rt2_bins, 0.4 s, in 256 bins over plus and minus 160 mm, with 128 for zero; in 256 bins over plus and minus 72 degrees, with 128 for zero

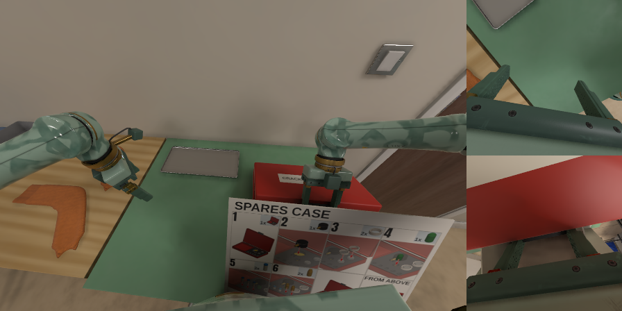R 322 -275 919, -53 9 -84, -18 -98 1, 70. L 422 245 963, 10 -14 -98, -83 -56 0, 110. Base. Head -5 48. Camera 150 -7 1358, 67 -6 -74, -9 -100 0

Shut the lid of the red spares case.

0 118 130 97 126 118 128 98 128 128 128 128 128 128 0 128 128 128 128 128
